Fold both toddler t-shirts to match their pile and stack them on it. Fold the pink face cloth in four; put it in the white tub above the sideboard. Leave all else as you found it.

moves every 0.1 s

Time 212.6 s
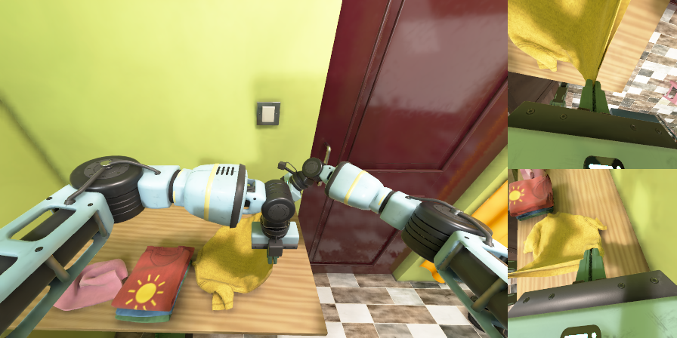C533 R514620370431572506508499600003e591573300 L513621312502600495600498498002e436551308 E500533

R515514499 L515514499500500499500
R515514500500499498500 L516515500
R515515500500499498500 L516516500500500499500
R516516500 L516516500500500498500
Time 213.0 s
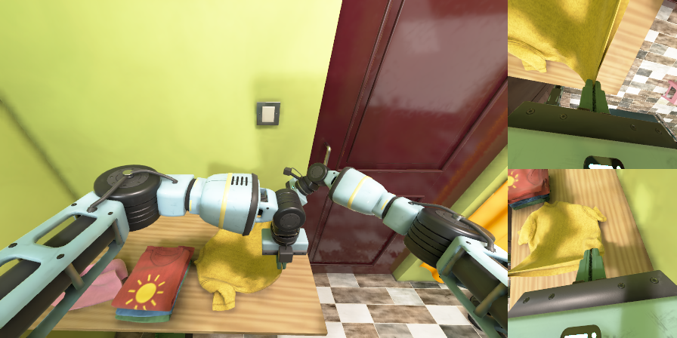C533 R519625370433574505506499600003e592576299 L519626312503600495600497498002e443556308 E500533

R517516500500499499500 L515516500
R516517500500499498500 L516516500500499498500e514508498
R516517500 L516516499500499498500
R516517499 L515516499500500498500
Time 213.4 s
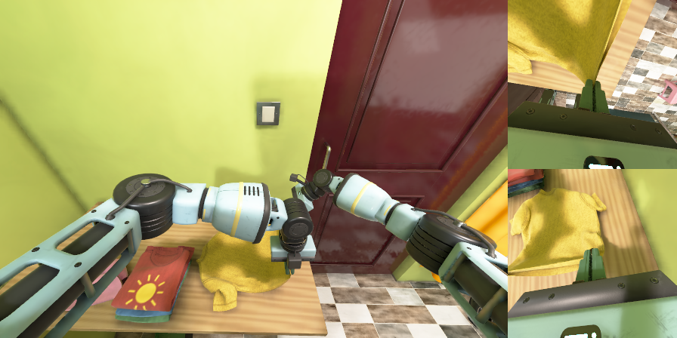C533 R527633370434575504506499600003e593578297 L527634312506600494600494499002e449560307 E500533

R516517499500500499500 L515516500501500498500
R516518500 L514517500501500498500
R515517500500500498500 L513516500500500498500
R514517500e498502499 L512516500500500498500
